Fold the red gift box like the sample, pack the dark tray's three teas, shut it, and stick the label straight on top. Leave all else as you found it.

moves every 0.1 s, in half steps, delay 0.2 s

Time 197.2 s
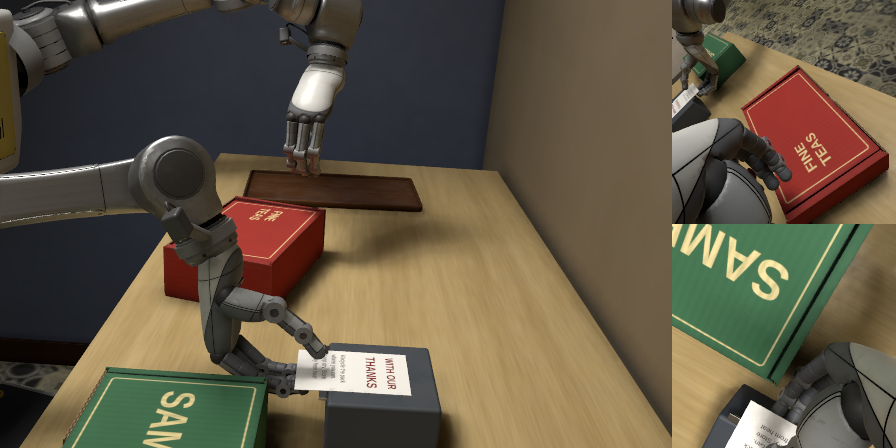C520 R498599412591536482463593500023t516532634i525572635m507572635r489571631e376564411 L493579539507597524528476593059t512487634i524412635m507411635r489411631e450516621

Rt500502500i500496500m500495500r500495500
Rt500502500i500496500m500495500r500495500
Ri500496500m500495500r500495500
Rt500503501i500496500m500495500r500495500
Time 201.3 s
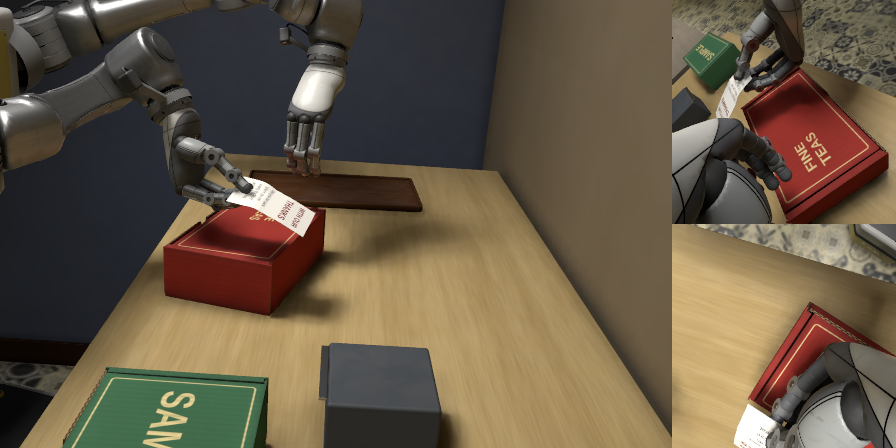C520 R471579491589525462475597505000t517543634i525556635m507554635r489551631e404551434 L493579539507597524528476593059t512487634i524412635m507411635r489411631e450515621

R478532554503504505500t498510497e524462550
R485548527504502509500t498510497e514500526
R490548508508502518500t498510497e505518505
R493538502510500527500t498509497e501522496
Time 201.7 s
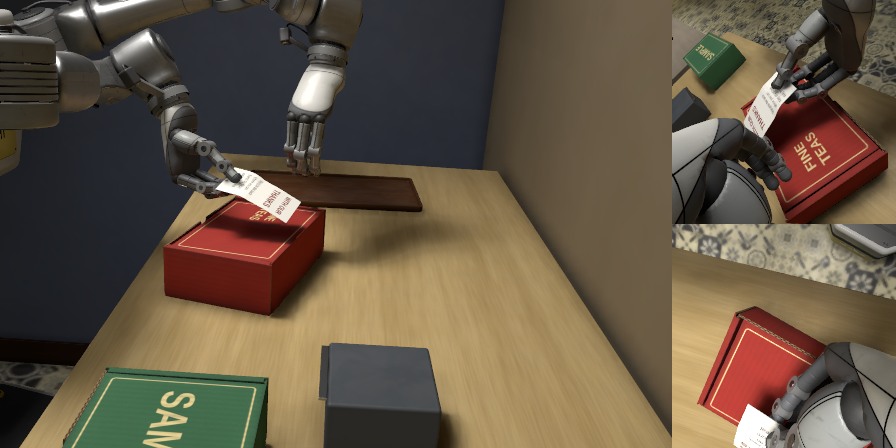C520 R465583509587525457475597506000t517543634i525556635m507554635r489551631e412538449 L493579539507597523528476593059t512487634i524412635m507411635r489411631e450516621

R492530500512500534500t498509497e498514493
R492522500512500534500t498509497
R494512500507500522500t498509497
Rt498509497
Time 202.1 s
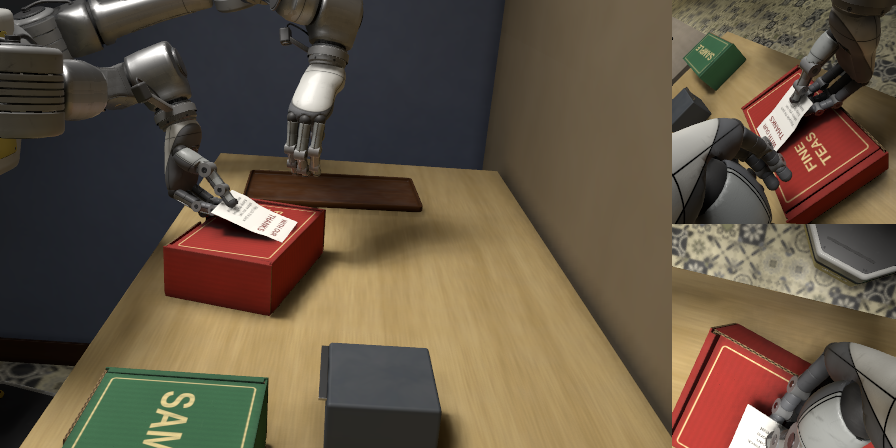C520 R464593510580542458459590512000t517543634i525557635m507554635r489551631e413541449 L493579539507597523528476593059t512487634i524412635m507411635r489411631e450515621

Rt498509497
Rt498510496
Rt498510496
Rt498510496
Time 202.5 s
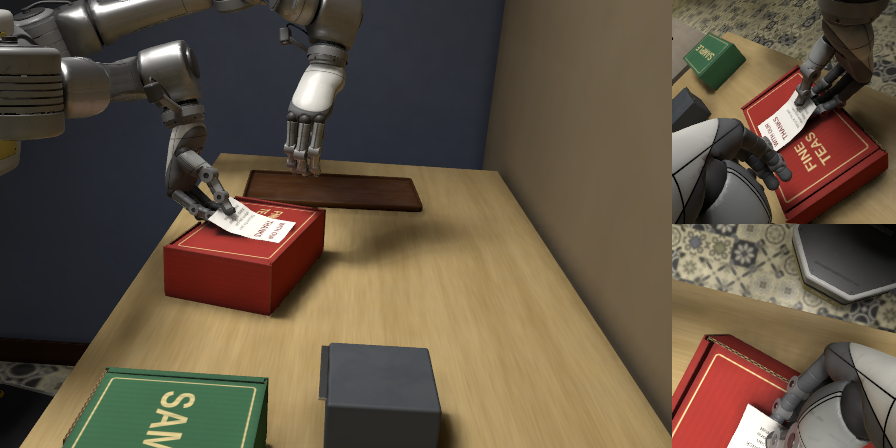C520 R463595510576551460450585514000t517543634i525557635m507554635r489551631e413541449 L493579539507597523528476593059t512487634i524412635m507411635r489411631e450516621

R499500498t498509497m499496498
Rt498509497
R499500498t498510497
Rt498510497
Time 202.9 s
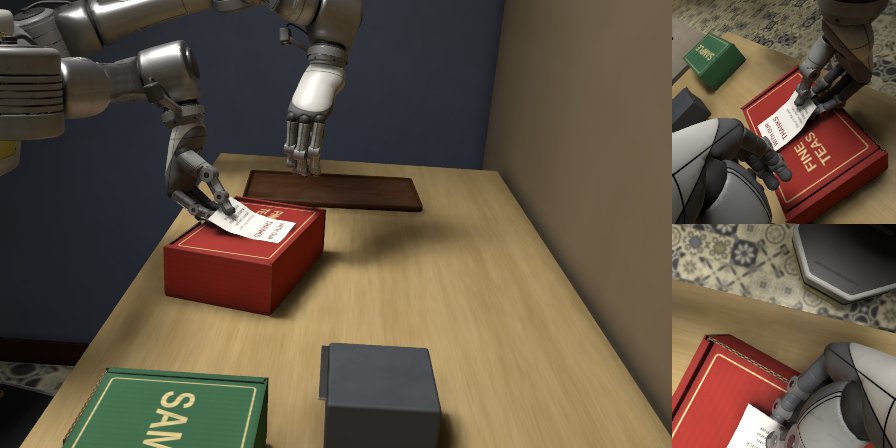C520 R463595510576551460450585514000t517543634i525556635m506554635r489551631e413541449 L493579539507597523528476593059t512487634i524412635m507411635r489411631e450516621

Rt498510496
Rt498510496
Rt498510496 L491504485
Rt497510497 L484516459
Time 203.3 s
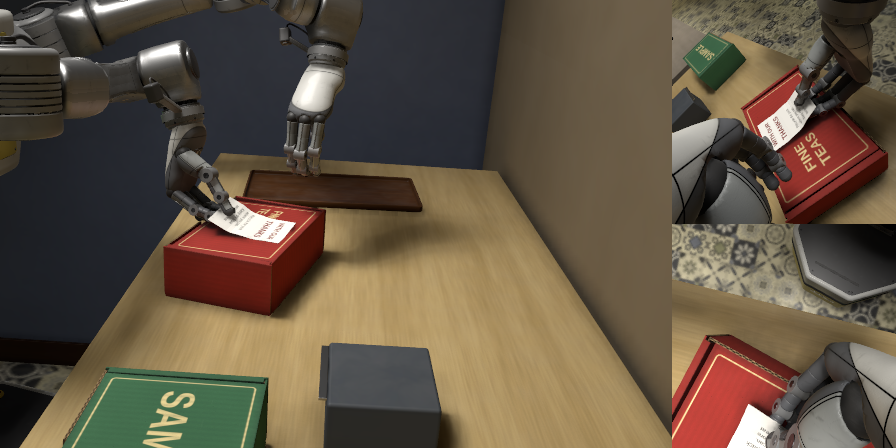C520 R463595510576551460450585514000t517543634i525556635m506554635r489551631e413541449 L493579539507597523528476593059t512487634i524412635m507411635r489411631e450516621

Rt497510497 L477524438
Rt497510497 L472528431e509510447
Rt497510496 L472526431e508508444
Rt497510496 L472526433e508512444
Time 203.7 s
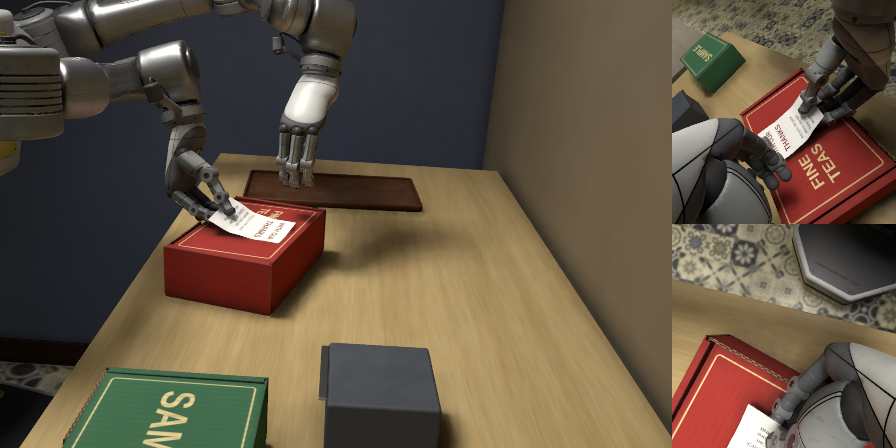C520 R463595510576552460450585514000t517543634i525556635m506554635r489551631e413541449 L490583530506597524528476593059t512487634i524412635m507411635r489411631e452517616

Rt497510496 L475526438e507516448
Rt497510497 L477526447e506518454
Rt497510497 L483526463e505518466
Rt497510497 L490526481e505518481
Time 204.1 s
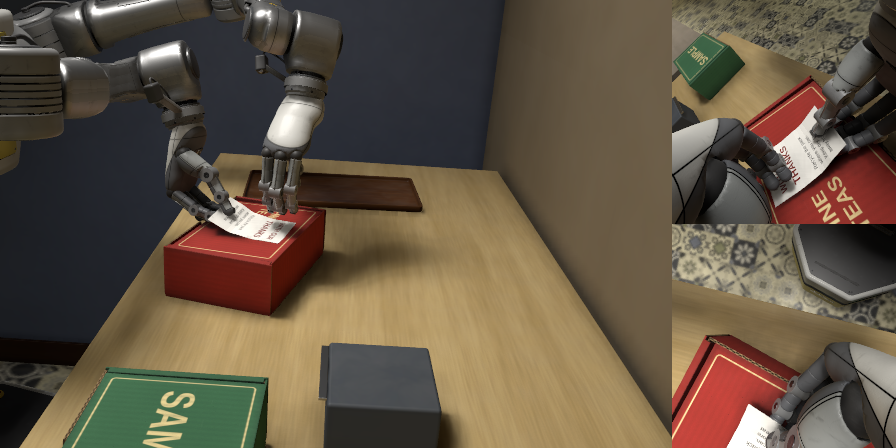C520 R463595510576552460450585514000t517543634i525556635m506554635r489551631e413541449 L485589517506597524527475593059t512487634i524412635m507411635r489411631e453518606

Rt497510496 L497524495e504516491
Rt497510496 L500522502
Rt497510497 L498516501
Rt497510497 L499516504
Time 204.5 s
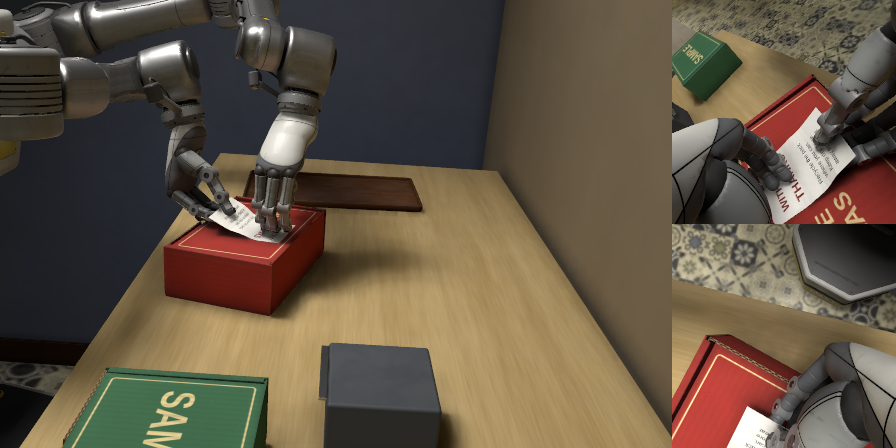C520 R463595510576551460450585514000t517542634i525556635m506554635r489551631e413541449 L483594513506597523527476593058t512487634i525413635m507412635r489411631e454521601

Rt498505499i500499500m500498499
Rt500500499i500501500m500499500 Li501496501
Rm500501500r500501500 Lm500497501
Rt500500499i500502500
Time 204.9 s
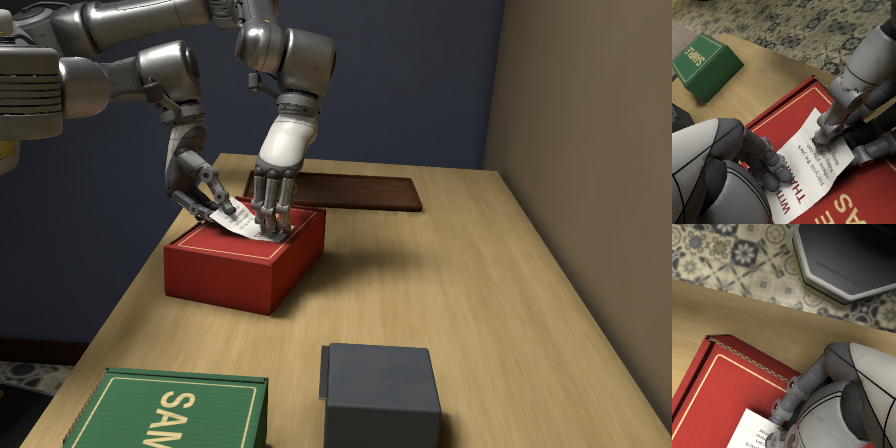C520 R463595510576551460450585514000t517542634i525555635m506554635r489551631e413541449 L483594513506597522528477593057t512487634i524414635m507413635r489411631e454522602

Rm500502500r500502500 Li501495501m500496501
Rt500499500i500502500m500503500r500502500
Rt500497500i500504500m500506500r500504500 Li501494501
Rm500507500 Li500494500m499496501
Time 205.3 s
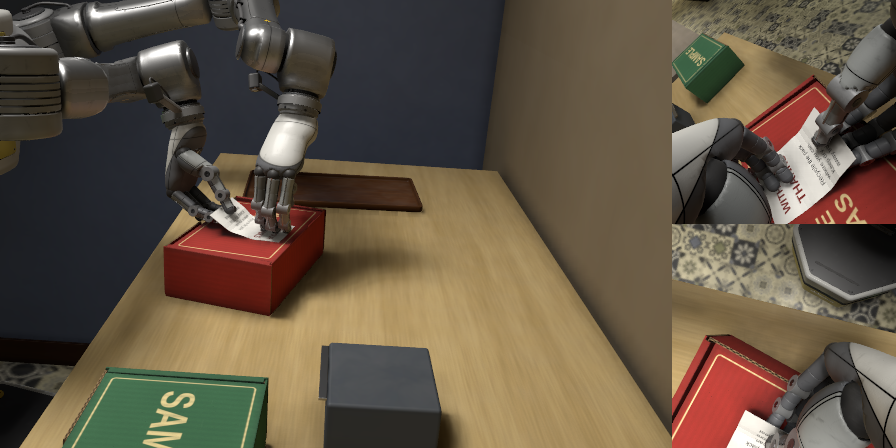C520 R463595510576551460450585514000t517540634i525557635m506554635r489553631e413541449 L483594513506597522528478593057t512487634i525414635m507413635r489411631e454522602

Rt500499500m500507500 Li500493500
Rt500501500m500508501 Lm499496500
R496500501t500499500i500503500m500513501r500504500
R491496502i500504500m500517502r500508500 Li501492501m500496501
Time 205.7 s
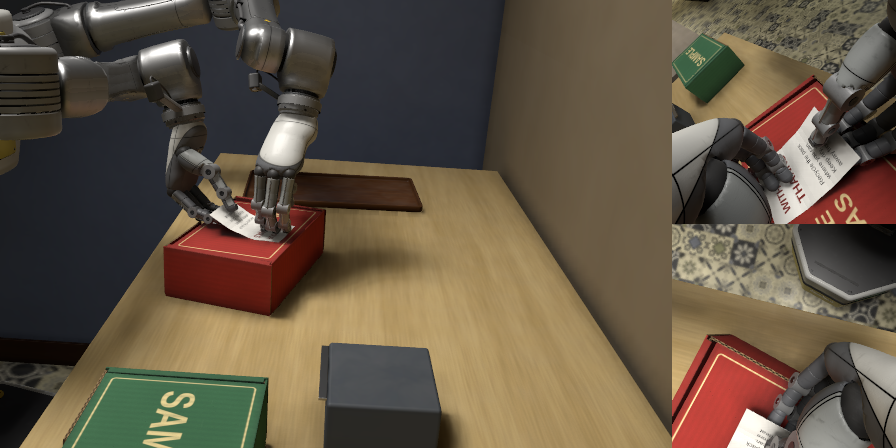C520 R463594510576552460450585515005t516537634i525561635m506555633r489556631e413541449 L483594513506597522528478593057t512487634i525414635m506412635r489411631e454522602

R486494505t500498500m500518502r500509500 Lm500496501
R482494506t499497501i500504501m500519502r500508500
R475494508t499497500m501517501r500505500 Li500491500
R468496511t500497500i500503500m501517501r500503500
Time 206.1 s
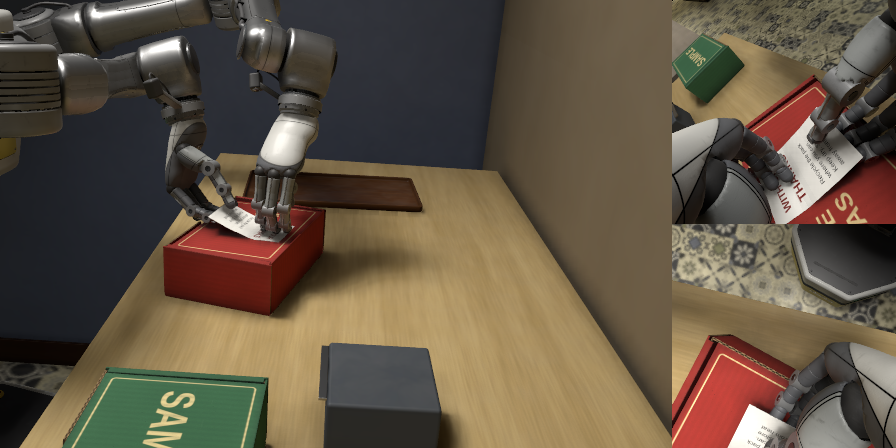C520 R463593510576552459450585515012t516536634i525565635m506563634r489565631e413540448 L483594513506597521528478593058t512487634i525413636m506411635r489411631e454522602

R464498511t500497500i500502500m501515501r500503500 Lm500497501
R464498511i500502499m501515502r500502500 Li498493500
R468500511t500499500 Li498494500
Rm500513504 Li497496500m500498501
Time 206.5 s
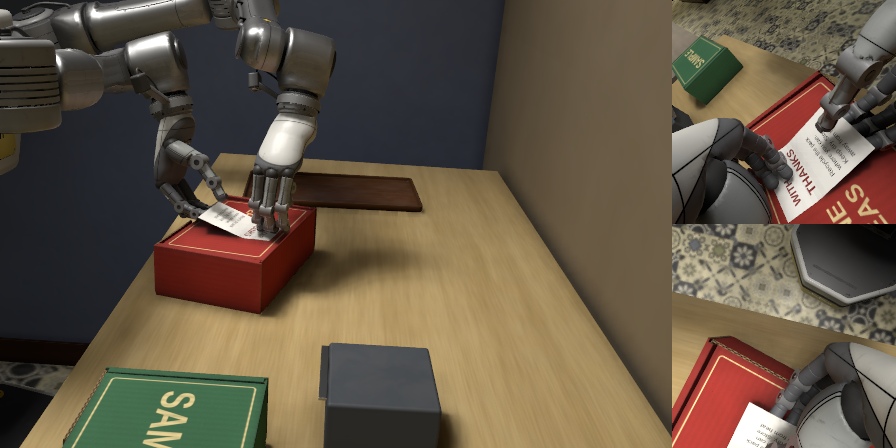C520 R458592511576551460450586514021t516532634i525569636m507570633r489570631e412539448 L483594513506598521528478593060t512487634i527410635m506410635r489411631e454522602

Rm500512504 Lm500499501
Rm500511504 Li499498500
Ri500499500 Li499498501m500500501
Rm500510503 Li499499501
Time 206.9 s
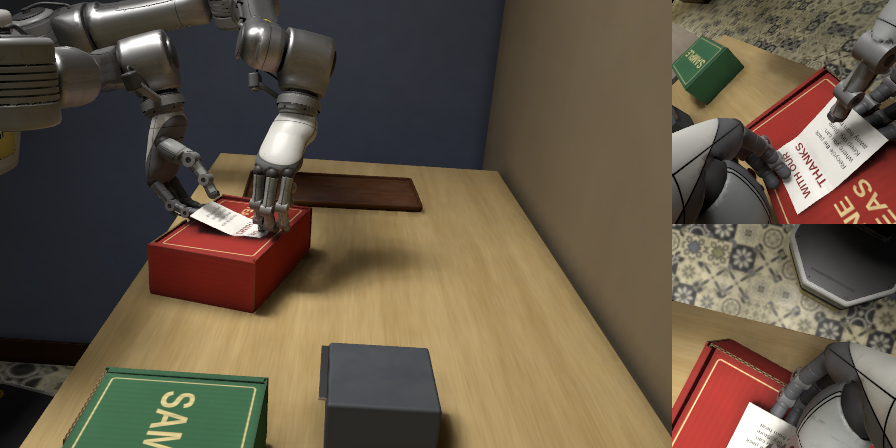C520 R455591512576551460450586514023t515532634i525570635m507572635r489570631e412539449 L483594513506598521528478593061t512487634i524409635m507410635r489411631e454522602

R498500501m500509503
R500496500 Li500499501m499500501
R500494500m500507502 Li500500501
R500492500
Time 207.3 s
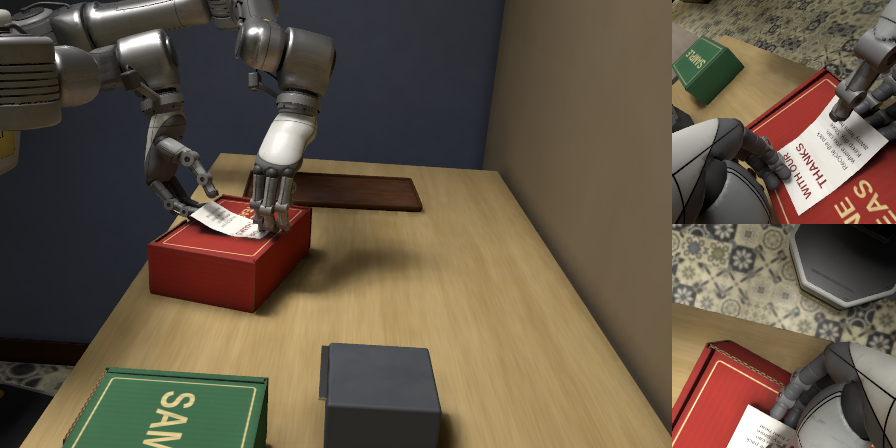C520 R455591512576551460450585514023t516532634i525569635m506573637r489570631e412539449 L483594512506598521528478593060t512487634i524409636m507411636r489411631e454522602

R495492503m501502500
R489494503m500498499 Li500500499m500499500
R484496506m500493498
R482496506m500492498e500486502 Li500501500
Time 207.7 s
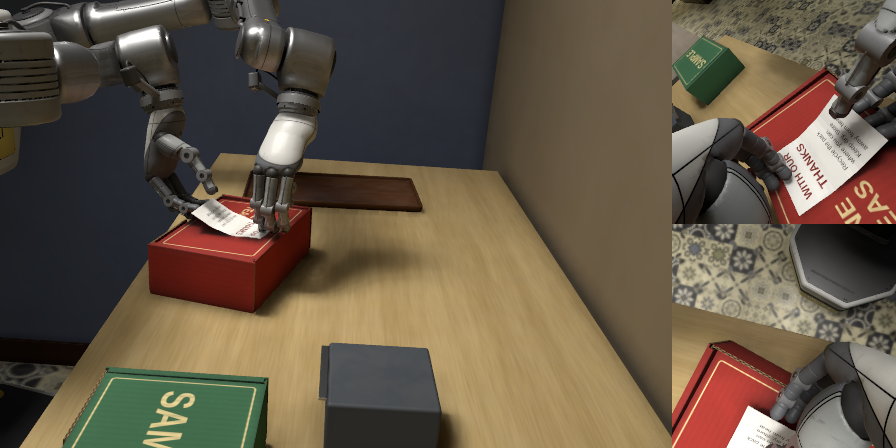C520 R454590512576551460450585514026t515532634i525569635m507578638r489570631e412538449 L483594512506598521528478594060t512487634i525410636m506411636r489411631e454522602

R480496507e498474501
R478498507e497470503 Li500502501m500499500
R484500504e498482501
Li500503500
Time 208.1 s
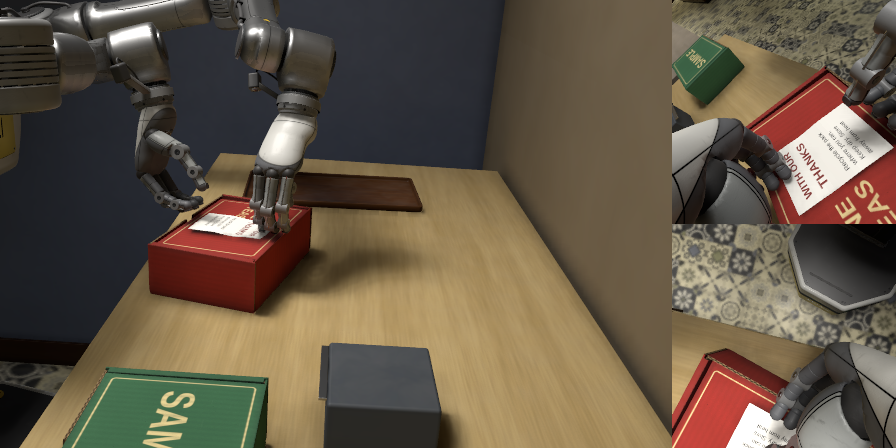C520 R450589514576551460450586514022t515532634i525569635m507570635r489570631e412534449 L483594512506598521528478594060t512487634i525410635m506411636r489411631e454522602

Lm500501500
R500498500
Li499503501
Li499504501
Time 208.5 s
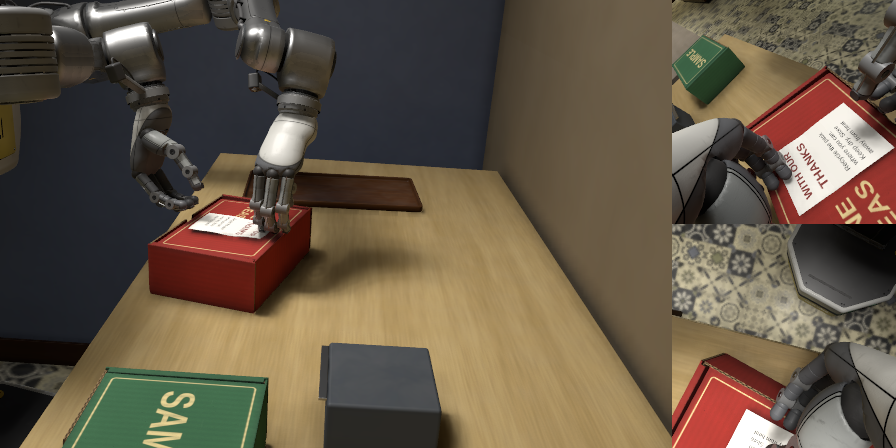C520 R449589514576551460450585514021t515532634i525569635m507570635r489570631e412532450 L483594512506598521528478594060t512487634i525410635m507411635r489411631e454522602

R500500502
R501500504
hold
hold
